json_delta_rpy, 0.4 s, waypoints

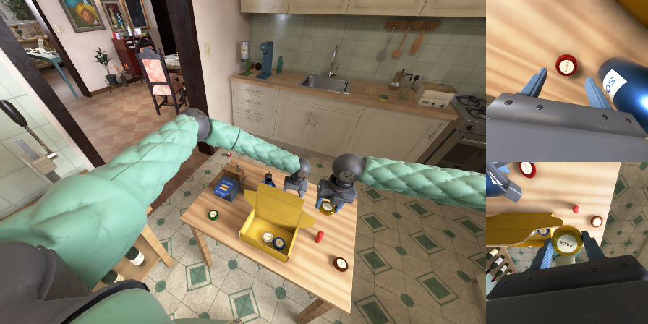R 610 -155 1043, 1 0 -100, 5 -100 0, 55. L 780 -41 849, -1 0 -100, -10 100 0, 73. Base. Camera 147 23 1623, 70 24 -67, 31 -95 -1

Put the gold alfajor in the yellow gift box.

{"right": {"position": {"x": -71.6, "y": 97.8, "z": -19.9}, "rotation": {"roll": 0.1, "pitch": 0.2, "yaw": -28.2}, "grip": 0.49}, "left": {"position": {"x": -0.5, "y": 0.6, "z": -40.7}, "rotation": {"roll": 0.0, "pitch": 0.0, "yaw": -0.1}}, "base": {"forward": -0.1, "left": 0.0, "turn_left": 0.0}}
